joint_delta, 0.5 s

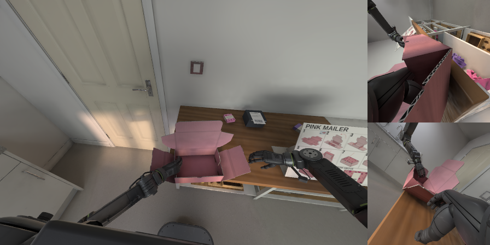R joints 22 59 -38 72 127 -69 -100, 449 -323 941, 7 36 -93, 17 91 37, 60, tips 12 3 104, 17 76 105, 3 76 105, -11 77 102, -23 77 90. L joints -9 34 -37 113 -9 -19 -36, 425 99 908, 84 11 -53, -16 98 -6, 0, tips 13 -36 102, 17 -46 100, 5 -47 99, -11 -65 102, -23 -67 92. Torso joints 868. Base. Head 7 46. Camera 131 9 1539, 68 9 -73, 13 -99 0

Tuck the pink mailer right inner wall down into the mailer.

R526494456619461562587499t500500500i500500500m500500500r500500500 L497495504492493508498500t505481490i500507497m499506496r500500500l500500500 B500500500
